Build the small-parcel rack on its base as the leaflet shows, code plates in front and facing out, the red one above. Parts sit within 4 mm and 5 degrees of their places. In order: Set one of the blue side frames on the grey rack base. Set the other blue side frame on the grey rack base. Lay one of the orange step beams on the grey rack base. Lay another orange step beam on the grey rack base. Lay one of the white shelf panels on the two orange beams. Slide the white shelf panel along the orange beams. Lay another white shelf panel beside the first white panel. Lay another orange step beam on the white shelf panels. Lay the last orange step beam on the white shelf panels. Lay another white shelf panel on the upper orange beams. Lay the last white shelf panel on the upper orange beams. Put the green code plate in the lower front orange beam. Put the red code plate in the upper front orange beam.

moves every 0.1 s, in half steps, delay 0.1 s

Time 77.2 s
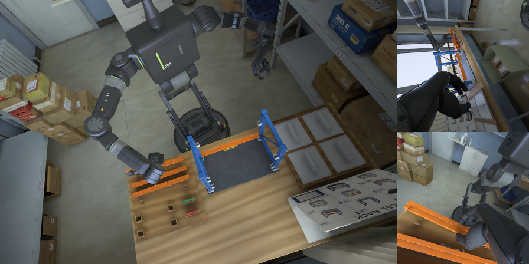C562 R395745330475597497488500599018t515530624i524562626m506563626r490541558l478540553e360672350 L545723436540564435585500552024t515473624i524433625m506434625r490460566l479461560e515714541

R502490501500558500500
R502492501500558500500
R500492503501558498500r499502499l500501499e464498511
R503490503501558498500e463494512
R503490503500558500500
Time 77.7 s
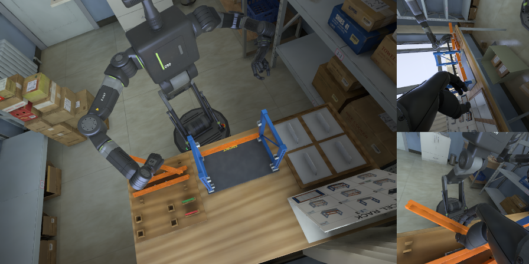C562 R396743331476597510538500593018t515530624i524562626m506563626r490543556l478542551e352672352 L545723435540564435585500552024t515473624i524433625m506434625r490460566l479461560e515714541

R502492501500556500500
R500492503500558500500
R500490503500558500500
R500490503501558498500
R500492503501556498500e448488529
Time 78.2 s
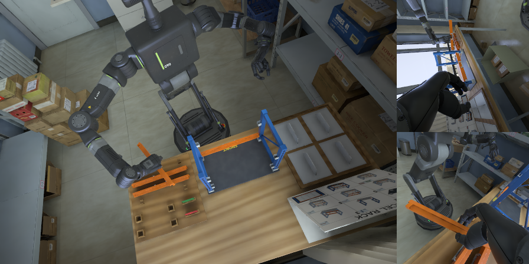C562 R396741332484597521579500562018t515530624i524562626m506563626r490543555l478542550e341672357 L545723435540564435585500552024t515473624i524433625m506434625r490460566l479461560e514714541

R502492504498556499500
R502492504498558499500
R502490504500558500500
R500490503500558500500
R500490503500558500500
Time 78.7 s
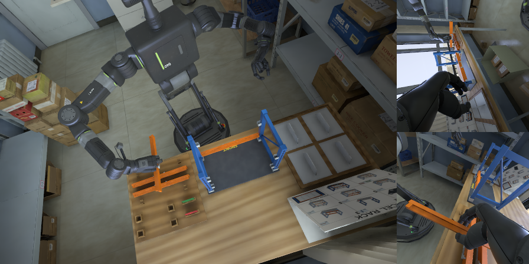C562 R397740333496597526599500516018t515530624i524562626m506563626r490543555l478542550e327670366 L545723436540564435585500552024t515473624i524433625m506434625r490460566l479461560e514714541

R502492504501558498500
R502492504501558498500
R502492504500558500500
R500492506500558500500
R500492506500558500500
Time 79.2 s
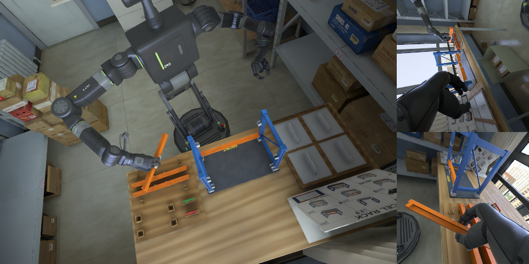C562 R397738334509597524594500465018t515530624i524562626m506563626r490543555l478542550e316669377 L545723436540564435585500552024t515473624i524433625m506434625r490460566l479461560e514714541

R502492504500554500500
R505492504500548500500
R505492504501538498500
R503496503501528498500
R501498498500516500500
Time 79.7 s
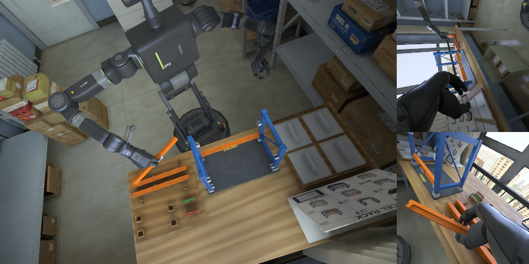C562 R398737335519596518572499431018t515530624i524562626m506563626r490543555l478542550e310668385 L545723436540564435585500552024t515473624i524433625m506434625r490460566l479461560e514714541

hold
hold
hold
hold
hold
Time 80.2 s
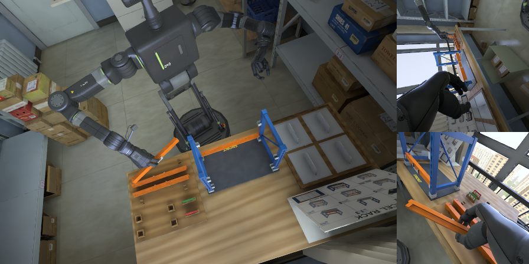C562 R398737335520596517569499427018t515530624i524562626m506563626r490543555l478542550e310668385 L545723436540564435585500552024t515473624i524433625m506434625r490460566l479461560e514714541

R504498498
hold
hold
hold
B500502499
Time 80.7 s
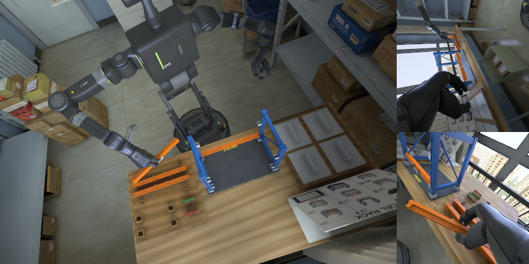C562 R398737335520596517569499428018t515530624i524562626m506563626r490543555l478542550e310668385 L545723436540564435585500552024t515473624i524433625m506434625r490460566l479461560e514714541

B500509496
B501519491
B502530487
B502539483
B502547480
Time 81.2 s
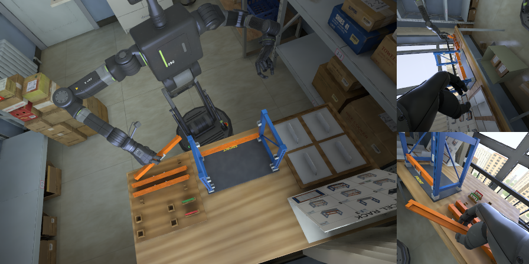C562 R402737340521596517567499425018t515530624i524562626m506563626r490543555l478542550e315668391 L552722436538564433587500550024t515473624i524433625m506434625r490460566l479461560e523714543

B503553476
R500500500500502500500 B504557474
R500500497 B504560473
B503562473
B503563472
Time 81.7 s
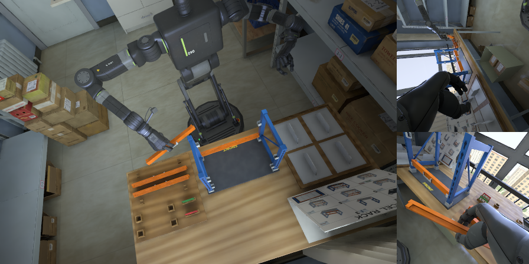C562 R419737357522596515559499419018t515530624i524562626m506563626r490543555l478542550e335668414 L577722438532564430591500541024t515473624i524433625m506434625r490460566l479461560e556714546

B504560473
B504556474
B503550477
B502544480
B502536484
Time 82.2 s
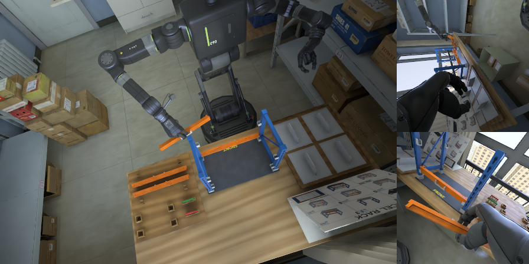C562 R437737371523597512551499414018t516530624i524562626m506563626r490543555l478542550e359668438 L602723437524564427595500532024t515473624i524433625m506434625r490460566l479461560e592714547

B501527488
B501517493
hold
hold
hold
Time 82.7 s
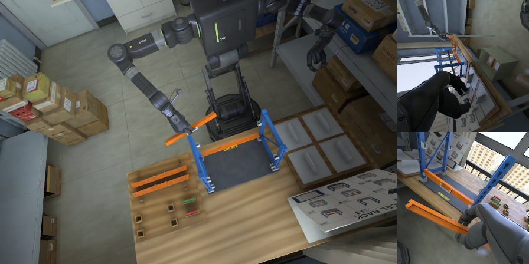C562 R443737376523597512548499412018t516530624i524562626m506563626r490543555l478542550e369668446 L610723437522564427596500529024t515473624i524433625m506434625r490460566l479461560e606714546

hold
hold
hold
hold
hold
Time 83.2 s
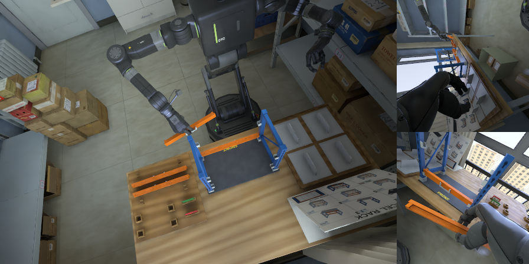C562 R443737376524596512548499412018t515530624i524562626m506563626r490543555l478542550e369668446 L609723437523564427596500529024t515473624i524433625m506434625r490460566l479461560e606714546

hold
R515498498
R535496499500498500500
R565494499500494500500
R591492497500492503500
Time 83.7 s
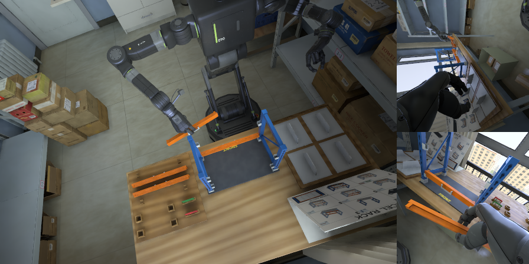C562 R447736376524596512549499413018t515530624i524562626m506563626r490543555l478542550e370668444 L609722437523564427596500529024t515473624i524433625m506434625r490460566l479461560e606714546

R613490498500490503500
R625488498499490502500
R623490493497492500500
R612490484494494498500e565504416
R594494466494494495500
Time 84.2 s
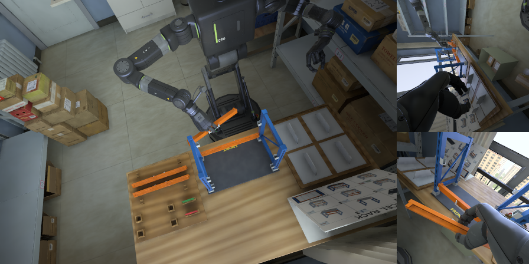C562 R476734375521597513556499417018t516530624i524562626m506563626r490543555l478542550e381670424 L609723436523564427596500529024t515473624i524433625m506434625r490460566l479461560e606714546

R574494443491496492500
R551496420491498492500
R538498405490500494500
R530498396490500494500e555502458
R529498395490502494500e556500461
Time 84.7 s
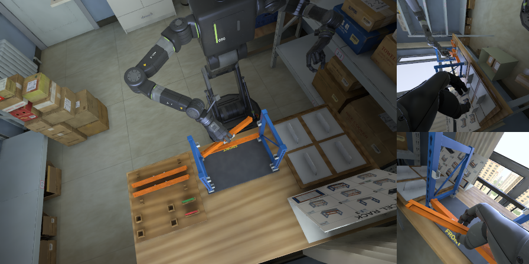C562 R492734356526596506558490419018t516530624i524562626m506563626r490543555l478542550e395672409 L609723436523564427596500529024t515473624i524433625m506434625r490460566l479461560e606714546

R527498396491504495500
R526502403491506495500
R524506418491512495500
R520512435491520495500
R517512451493524496500
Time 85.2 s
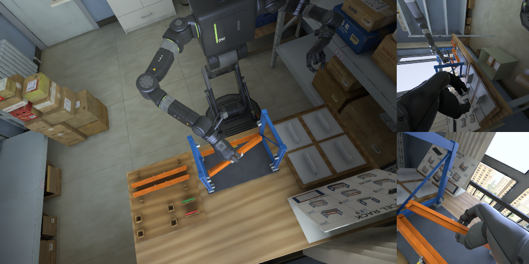C562 R499735333530595498552482417018t516530624i524562626m506563626r490543555l478542550e410674400 L610723436522564427596500529024t515473624i524433625m506434625r490460566l479461560e606714546

R512512462493526496500
R507510474494522498500
R503506484496514499500
R501500493498508499500
hold
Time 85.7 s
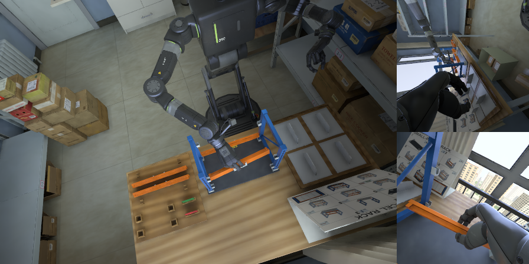C562 R502738325531594489537477410018t516530624i524562626m506563626r490543555l478542550e416679398 L610723436522564427596500529024t515473624i524433625m506434625r490460566l479461560e606714546

hold
hold
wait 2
R496496502
R495496503
hold
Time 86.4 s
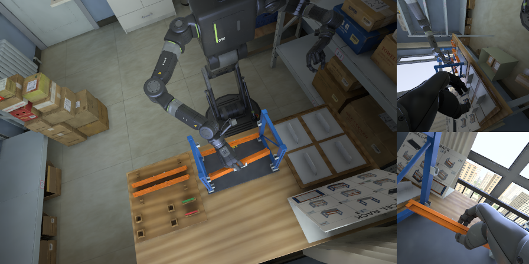C562 R502738325531594489536477410018t516530624i524562626m506563626r490543555l478542550e416680398 L610723436522564427596500529024t515473624i524433625m506434625r490460566l479461560e606714546

hold
hold
R501498490e511496494
R504498480497500500500e514492493
R507498471
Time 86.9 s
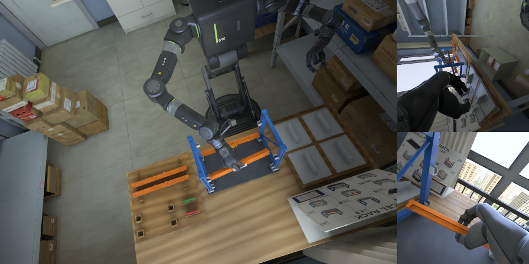C562 R502738324531594489536477410018t516530624i524562626m506563626r490543555l478542550e416680397 L610723436522564427596500529024t515473624i524433625m506434625r490460566l479461560e606714546

R506498468497502500500
R502496470
R499498477498502499500
R496500483498506499500
R499500486498510499500
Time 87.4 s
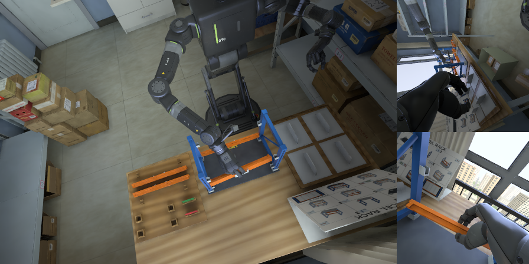C562 R503738317531594487535476409018t516530625i524562626m506562626r490543555l478542550e422679395 L610723436522564427596500529024t515473624i524433625m506434625r490460566l479461560e606714546

R502498486500510500500
R502498486500510500500
R504500490500508500500
R503502497
hold
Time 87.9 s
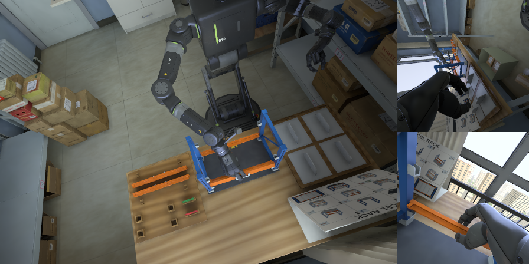C562 R504739313530594484528476407018t516530625i524562626m506562626r490543555l478542550e425681395 L610723436522564427596500529024t515473624i524433625m506434625r490460566l479461560e606714546

hold
R497500500500498500500
R497506500498496499500
R497510503
R496512505
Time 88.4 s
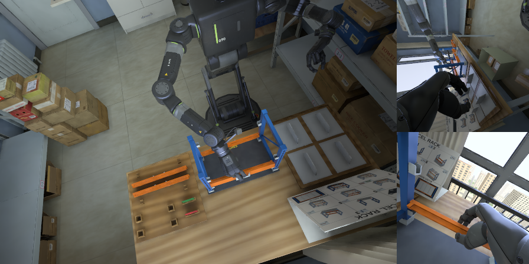C562 R504740313531594484529475408018t516530625i524562626m506562626r490543555l478542550e425681395 L610723436522564427596500529024t515473624i524433625m506434625r490460566l479461560e606714546

R498506506504500501500
R498502506509500502500t500512497i498493498
R499500502514500505500
R498496496517500505500
R501496493522500506500
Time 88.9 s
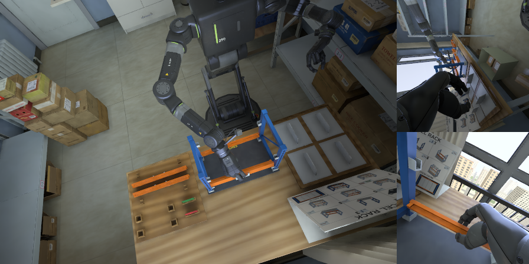C562 R504742314529595491529482406018t516530625i523562626m506562626r490543555l478542550e427681394 L610723436522564427596500529024t515473624i524433625m506434625r490460566l479461560e606714546

R499498492520500507500
R499498492519500506500
R500496494514500505500e532494494
R500496497509500502500
R498496499
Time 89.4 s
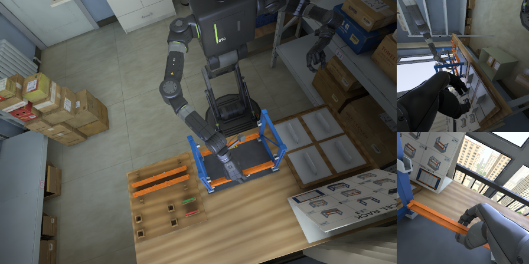C562 R505742313525597506530499405018t515530625i523562626m506562626r490543555l478542550e435679392 L610723436522564427596500529024t515473624i524433625m506434625r490460566l479461560e606714546

hold
hold
R497502500
R499508502
R499512502
R497510500
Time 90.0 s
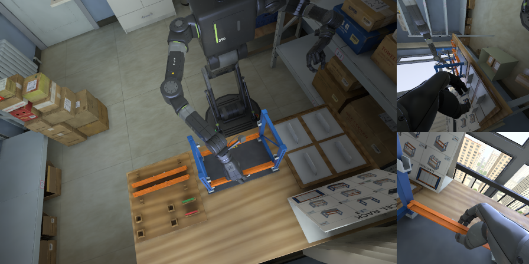C562 R505743313524597507530499405018t515530625i523562626m506562626r490543555l478542550e436679392 L610723436522564427596500529024t515473624i524433625m506434625r490460566l479461560e606714546

R497504500500500500500
hold
hold
Rt500506499i500497499m500497499 L492500491
Rt501500500i500499500m500499500 L487504478
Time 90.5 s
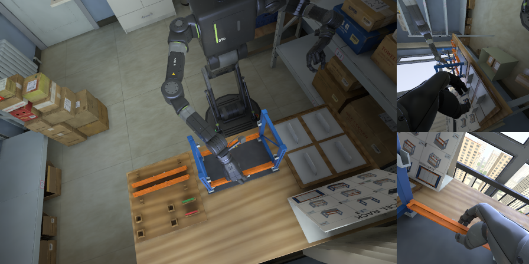C562 R504744313524597507530499405018t515530625i523562626m506562626r490543555l478542550e437680392 L610723436522564427596500529024t515473624i524433625m506434625r490460566l479461560e606714546

Rt500499500i500501500m500501500 L476510458
R499498502t500499500i500502500m500502500 L468516440
R499494502t500498500i500503500m500503500 L456520419
R499486502t500498500i500503500m500503500 L448524404
R496476502t500496500i500506500m500506500r500498504l501499503 L441528395e532516397
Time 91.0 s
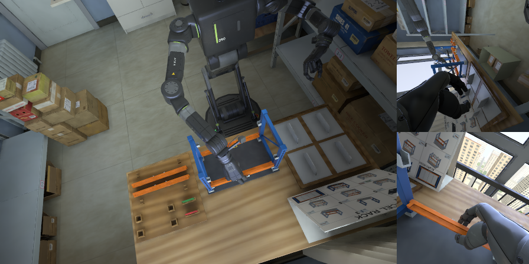C562 R504744313524597507530499404022t516527625i524565626m506565626r490543555l478542550e436680392 L604726424523565427596500530024t515473624i524433625m506434625r490460566l479461560e613713538

R492468506500496503500i500504500l500499503 L441530392e507542386
R481464518498488509500m500502499r500498507l501498506 L438530389e485556378
R469462532494480513500r500500504l500499503 L436528388e469558377
R456466547490472518500r500500504 L438528389e457552380
R446470562489464522500l500500502 L438528392500502500500e450544384
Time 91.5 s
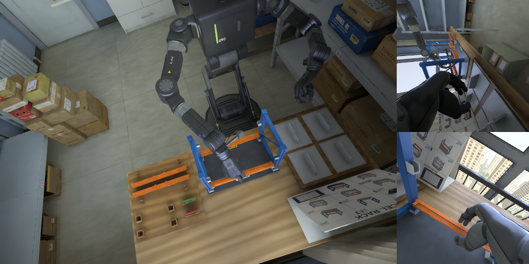C562 R501737316519598507537499407031t515524625i524570626m506570625r490541562l478540556e430675393 L589735396523565427595500530024t515473624i524433625m506434625r490460566l479461560e614722509

R437478572486458525500r500500502 L442530399
R433482577482454527500r500500502e414470531 L449530410
R432484581479452527500l501500501 L459528429497502500500
R430482585478450526500r500499501l501500501 L468526448
R429484584475452523500 L483522471
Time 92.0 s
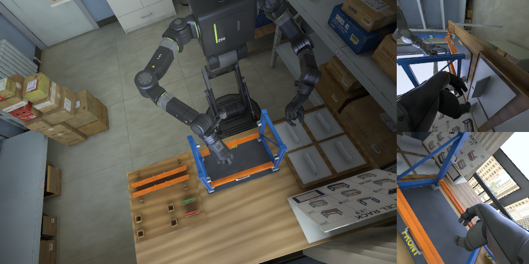C562 R485731333496600494567498426031t515524625i524570626m506569625r490541566l478540558e409667400 L576743372522565427596500529024t515473624i524433625m506434625r490460566l479461560e602729485

R429486584473452522500l500499501 L491512486
R429486584470452519500 L497506497
R427486583470452516500
R425486583470452513500
R425486583470452510500
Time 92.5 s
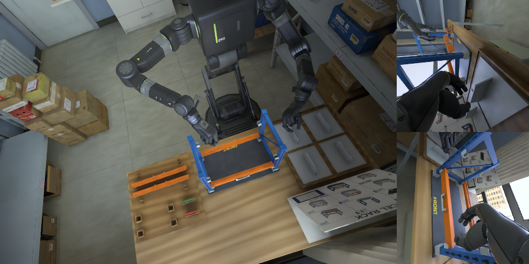C562 R467728353487593465592498461031t515524625i524570626m506569625r490540566l478539559e386666418 L573746368521564426596500528024t515473624i524433625m506434625r490460566l479461560e599730482

R426488581469452508500
R429490578469454505500
R434490572472458502500e451512632
R442490560473464500500e465516621 L502498501
R448492553476468497500e476518609
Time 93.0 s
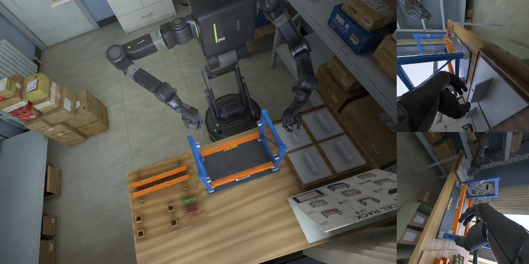C562 R449724372501579439600499500031t515524625i524570626m506569625r490540566l478539559e368668449 L573746368521564426596500528024t515473624i524433625m506434625r490460566l479461560e599730481

R449492549477468499500e487518600
R453494544480470498500e493528593
R465492533484478497500
R479496521490486496500
R489498509
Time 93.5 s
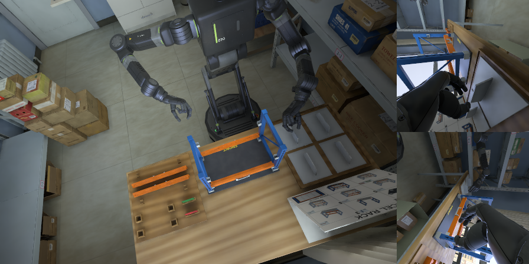C562 R437722384520566427597500526031t515524625i524570626m506569625r490540566l478539559e365674474 L573746368522564426596500528024t515473624i524433625m506434625r490460566l479461560e599730481

hold
hold
hold
R503498500
hold
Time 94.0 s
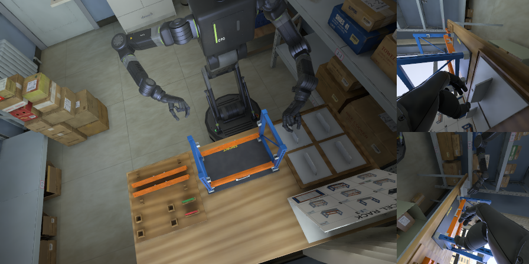C562 R436722385522564427596499528031t515524625i524570626m506569625r490540566l478539559e365675476 L573746368522564426596500528024t515473624i524433625m506434625r490460566l479461560e599730481

hold
hold
L504498501
hold
L503500500
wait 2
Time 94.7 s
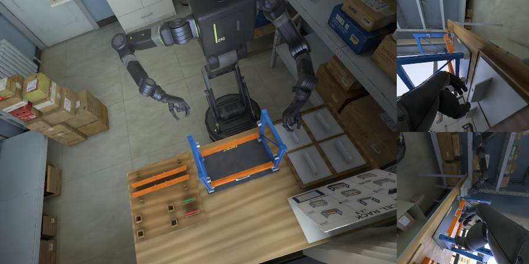C562 R436722385522564427596499528031t515524625i524570626m506569625r490540566l478539559e365675476 L573746368522564426596500528024t515473624i524433625m506434625r490460566l479461560e599730482

L503506500
L504516498
L506530500
L506538500
L503536500
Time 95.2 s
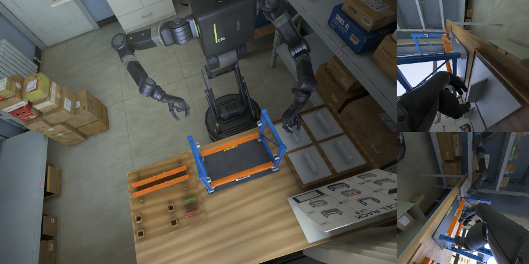C562 R436722385522564427596499528031t515524625i524570626m506569625r490540566l478539559e365675476 L574750368522564426596500528024t515473624i524433625m506434625r490460566l479461560e598731482

L501526498
L502516501501500498500
hold
hold
hold
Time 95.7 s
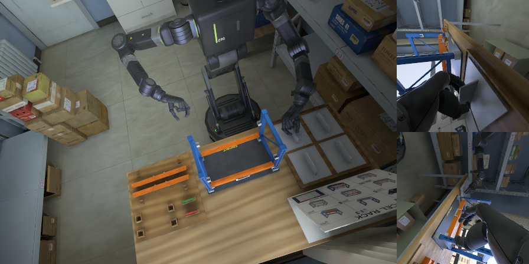C562 R436722385522564427596499528031t515524625i524570626m506569625r490540566l478539559e365675476 L574755368522564427596499528024t515473624i524433625m506434625r490460566l479461560e597732483

Lt500497500i500503500m500503500
Lt500495500i500505500m500504500
Li500505500m500504500
Lt500496500i500505500m500504500
Lt500496500i500505500m500504500
Lt500496500i500505500m500504500
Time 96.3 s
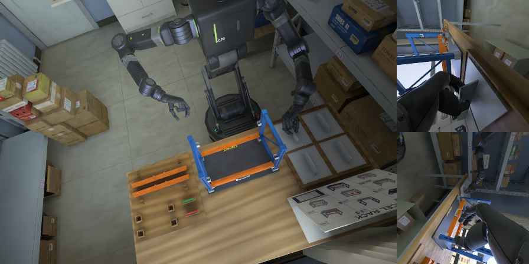C562 R436722385522564427596499528031t515524625i524570626m506569625r490540566l478539559e365675476 L574755368522564427596499528012t515467624i524440625m506440625r490460566l479461560e597732483

Lt500496500i500505500m500505500
Lt500496500i500505500m500505500
Lt500496500i500501500m500505500
Lt500496500m500505500
Lt500496499i499504499m500501499l500500499
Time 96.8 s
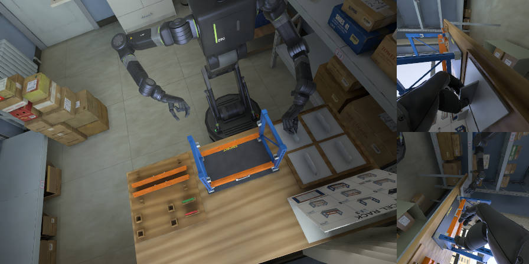C562 R436722385522564427596499528031t515524625i524570626m506569625r490540566l478539559e365675476 L574755368522564427596499528002t515462625i524445626m506446626r490460566l479461560e597732483

Lt501491496i499507498m500504497r500500497l500500498
Lt501485494i498509497m499507496l501500497
Lm499507496r500500497
Lt501485495i498508497r500500497l501499497
L501496498r500500497
L501488498r500500497l500500498
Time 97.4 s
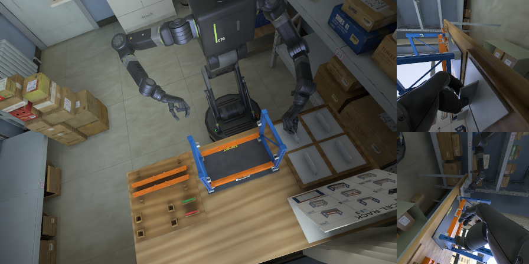C562 R436722385522564427596499528031t515524625i524570626m506569625r490540566l478539559e365675476 L574755368522564427596499528000t515461624i524447626m506447625r490460562l479461556e597732483

L503474500r500500497l500500498
L502462504
L497450519m500507497r500499498l500499498
L491442535e513500519
L484438561e514502536
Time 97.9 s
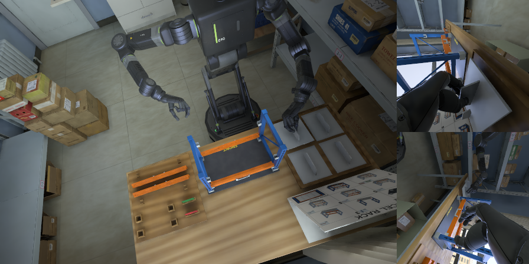C562 R436722385522565427596499528031t515524625i524570626m506569625r490540566l478539559e365675476 L573749369522564427596499528000t515461624i524447626m506446625r490460558l479460553e599731483

L477440581r499499498l500499499
L472444595
L467448596
L455454585r500498499e501506544
L440462562
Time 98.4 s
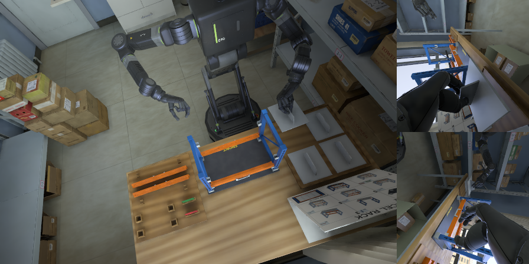C562 R436722385522564427596499528031t515524625i524570626m506569625r490540566l478539559e365675476 L567734389522564427596499528000t515461624i524447626m506446625r490459556l478459551e604730496

L421474529
L405484499
L391494479e421538433
L385498468e406534428
L381498462e403526428
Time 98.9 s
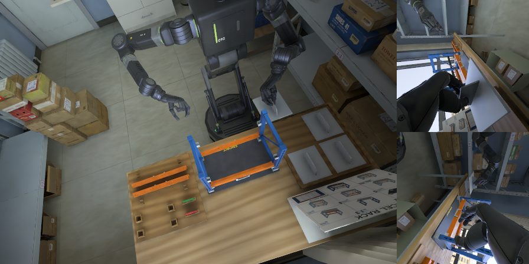C562 R436722385522564427596500528031t515524625i524570626m506569625r490540566l478539559e365675476 L546728396522564427596499528000t515461624i524447626m506446625r490457556l478459551e593737490

L381496462e413512429
L382498465e444492421
L383498467e473472410
L386498464e465470413
L392500459e437478432
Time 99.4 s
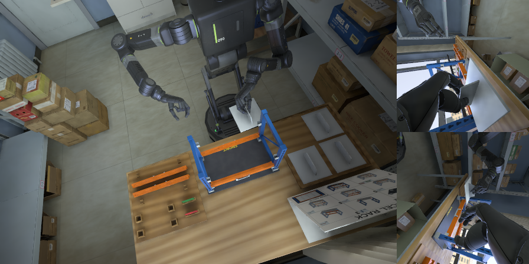C562 R436722385522564427596499528031t515524625i524570626m506569625r490540566l478539559e365675476 L515728387523564427596499528000t515461624i524447626m506446625r490457556l478459551e575737470

L410498448e428482445
L433498433e455468439
L469498414e490450430
L498500397e514434427
L518500385e522426429
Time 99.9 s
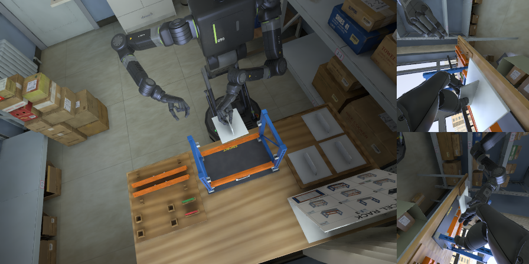C562 R436722385522564427596499528031t515524625i524570626m506569625r490540566l478539559e365675476 L494728372523564427596498528000t515461624i524447626m506446625r490457556l478459551e563729453

L526500379e520420432
L528502386e520414435
L527504399e516412442
L526506419e509426457
L522506439e498446472
